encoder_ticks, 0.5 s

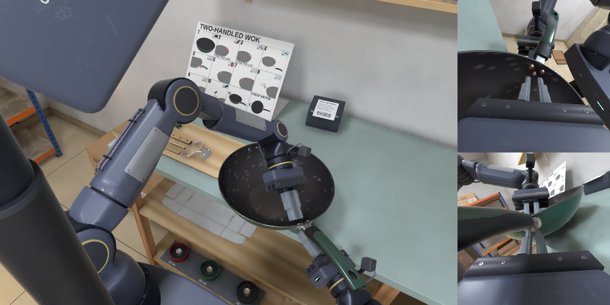R joints 71 70 39 119 61 43 24, 422 -133 54, 53 85 8, 81 -47 -35, 7. L joints -10 67 7 67 26 78 81, 452 -91 72, -57 -62 -54, -82 45 35, 13. Torso joints 527. Base. Camera -70 -199 746, 64 38 -67, 51 -86 0
2854,2849,2490,3402,2743,2536,2319,7,1931,2812,2132,2814,2344,2938,2968,13,527,0,0,2048

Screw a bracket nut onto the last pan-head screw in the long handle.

2867,2860,2510,3411,2747,2509,2278,4,1930,2812,2132,2814,2344,2937,2968,13,527,0,0,2048
